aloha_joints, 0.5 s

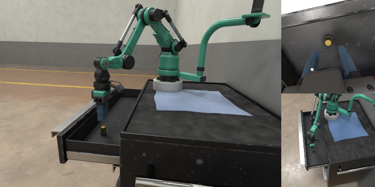R joints -9 57 146 0 90 54, 377 61 77, 1 0 -100, -71 -71 0, 37. Camera 611 577 316, -59 -76 -27, -80 60 3
[-0.162, 0.990, 2.543, -0.005, 1.562, 0.950, 0.49]

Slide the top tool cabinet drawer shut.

[-0.063, 0.936, 2.372, -0.004, 1.562, 0.850, 0.49]
